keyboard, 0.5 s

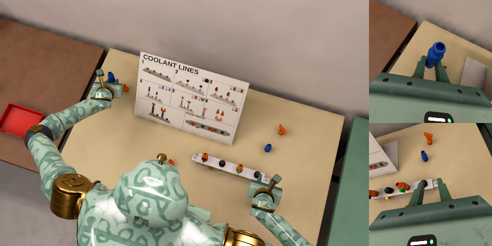R 274 1550 410, 21 72 66, 95 0 -31, 34. L -320 1595 838, 5 68 73, 100 1 -8, 24. Base. Camera 1663, -1 93 38, 100 1 0

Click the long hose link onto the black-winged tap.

L> d42 r67 s89 e8 x23
